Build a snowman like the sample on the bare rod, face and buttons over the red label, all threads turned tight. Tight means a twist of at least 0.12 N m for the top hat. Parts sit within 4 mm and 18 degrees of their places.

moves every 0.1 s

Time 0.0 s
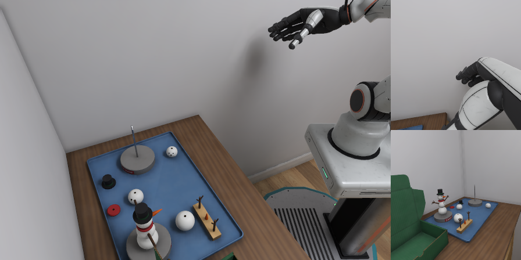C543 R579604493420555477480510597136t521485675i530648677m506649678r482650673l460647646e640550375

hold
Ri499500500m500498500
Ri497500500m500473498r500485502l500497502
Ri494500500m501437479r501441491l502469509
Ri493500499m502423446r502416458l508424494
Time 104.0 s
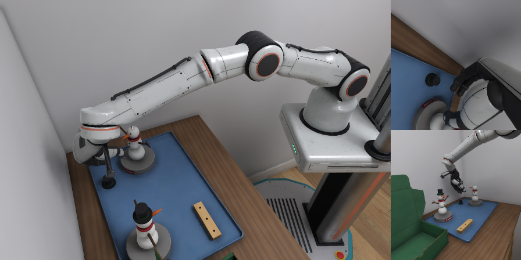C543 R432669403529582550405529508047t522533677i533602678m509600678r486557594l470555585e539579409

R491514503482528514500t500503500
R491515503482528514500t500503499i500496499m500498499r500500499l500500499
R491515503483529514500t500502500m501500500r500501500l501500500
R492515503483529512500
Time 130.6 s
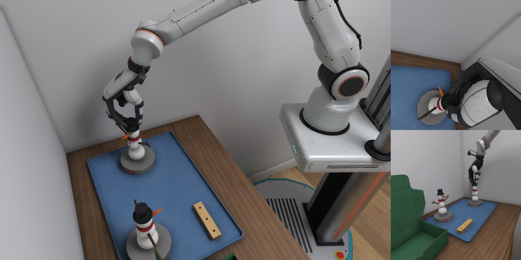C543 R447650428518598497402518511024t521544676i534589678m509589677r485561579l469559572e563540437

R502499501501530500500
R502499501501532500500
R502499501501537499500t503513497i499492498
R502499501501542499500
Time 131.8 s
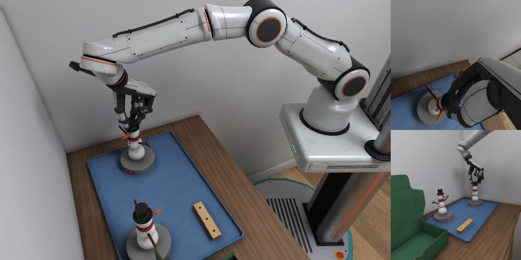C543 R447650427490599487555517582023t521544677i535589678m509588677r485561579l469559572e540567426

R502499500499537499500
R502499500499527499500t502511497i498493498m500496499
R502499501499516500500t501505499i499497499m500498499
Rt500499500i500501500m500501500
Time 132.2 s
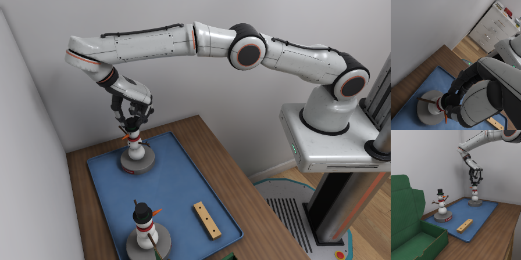C543 R447650427486599492584516552024t521544677i534589678m509589678r485561579l469559572e533582427

Rt500499500
Rt500499500i500502500m500502500
Rt500498500i500502500m500503500
Rt500496500i500505500m500505500r500500501l500500501
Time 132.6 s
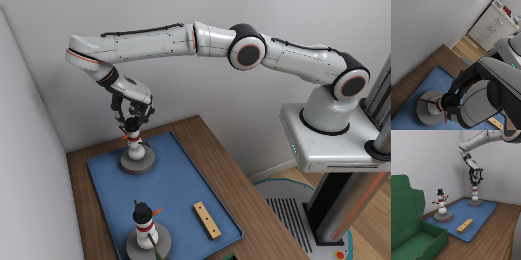C543 R447650427486599491584517551030t521541677i535592678m509592678r485561579l469559572e533582427

Rt500494500i500505500m500505500r500499502l500499502
Rt500496500r500497509l501497507
Ri499501500r500498506l502496507
Rr501496506l501498508
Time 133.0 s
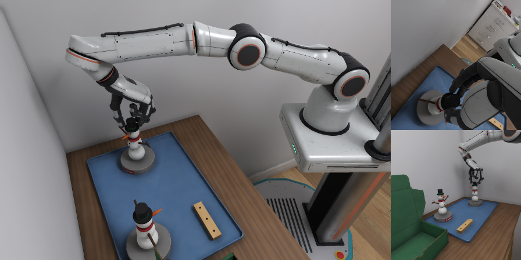C543 R447650427486599491584517551038t521536677i534596678m509596678r486558587l470555579e533582428

Rr500498505
Rt500501500l500501504
R501499501500493500500r500500503l501500503
R501498501500483500500r500501502
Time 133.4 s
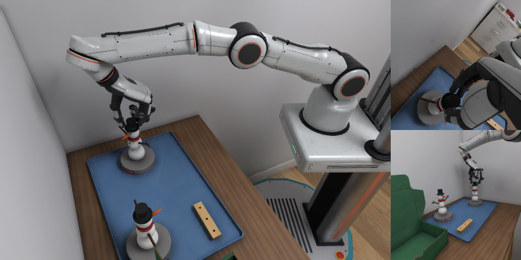C543 R447650427487599490580517558038t521537677i534596678m509596678r486556592l470555584e533581427

R501497501500470500500r500501502
R501497502500460500500r500501502
R500497502500454500500
R500497501500451501500
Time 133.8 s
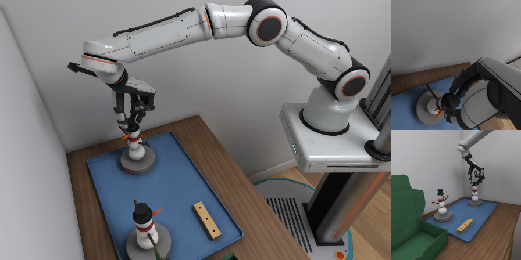C543 R447650428496598483532517593037t521537677i534596678m509596678r486557594l470555585e542564426

R499498501500448501500
R500498501500447501500
R500498500500446501500
R499498500500445501500
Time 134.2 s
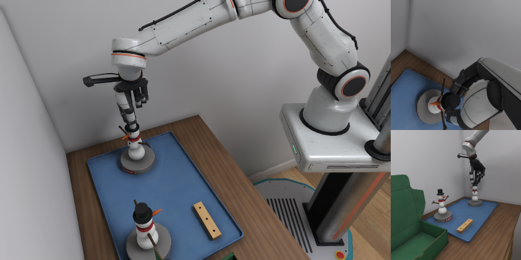C543 R447650427510598484453519586037t521537677i534596678m509596678r486557594l470555585e555548428

R499498500500448501500
R500498500499454502500
R501498500499460502500
R501498501499465502500
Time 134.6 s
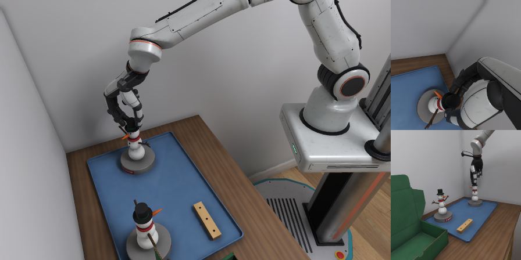C543 R447650427518598494409519538037t521537677i534596678m509596678r486557594l470555585e562541434

R500498501499468501500
R500498501499470501500
R500498500499472501500
R501499500499473501500
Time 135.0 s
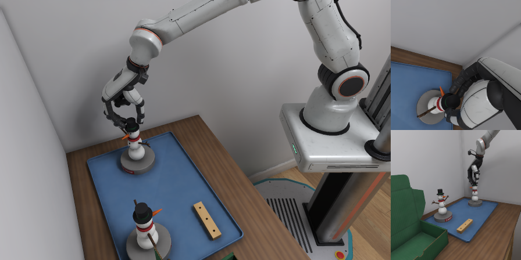C543 R447650427518598502402518494037t521537677i534596678m509596678r486557594l470555585e563540437

R501499500499473500500
R501499501499472500500
R501499501498471500500
R501499500498470500500
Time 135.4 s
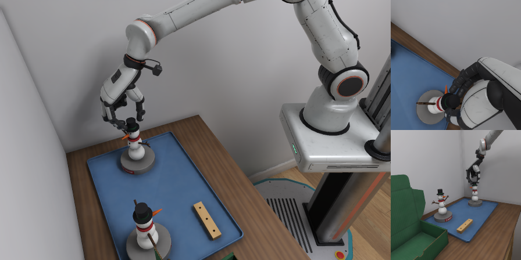C543 R447649427516598509414518453037t521537677i534596678m509596678r486557594l470555585e560542441

R501499500499468500500
R502500499499466499500
R502500500499463499500
R502500500499460499500
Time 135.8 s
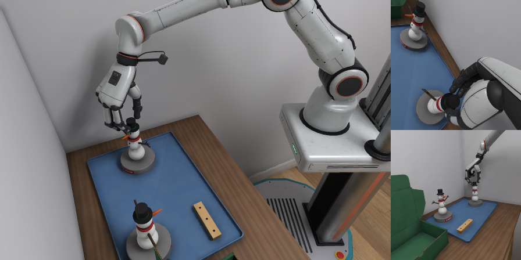C543 R447649427509598516450518415037t521537677i534596678m509596678r486557594l470555585e553548443

R503499500499457499500
R503499500499455499500
R503500501499455498500
R503501501500456498500
